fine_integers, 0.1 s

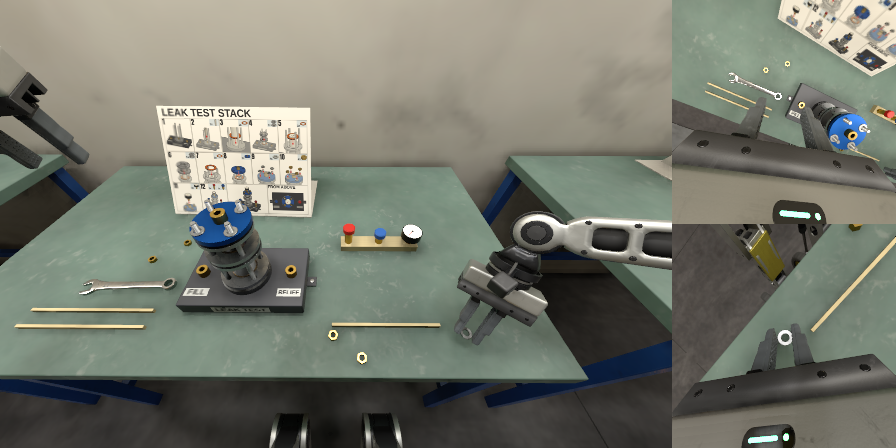R 266 -245 845, -40 30 -87, 60 80 0, 21. L 405 391 1122, 27 5 -96, 20 -98 0, 49. Base. Head 0 46. Camera 120 0 1278, 70 0 -72, 0 -100 0
26578,-24455,84525,-8389,-24996,-2277,2087,40453,39135,112190,-30698,-3117,-4239,4860,0,0,0,-15,8000

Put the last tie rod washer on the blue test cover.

27683,-21185,87321,-4241,-25800,-1127,1791,40472,39167,112162,-30704,-3118,-4235,4860,1,4,2,-4,8002
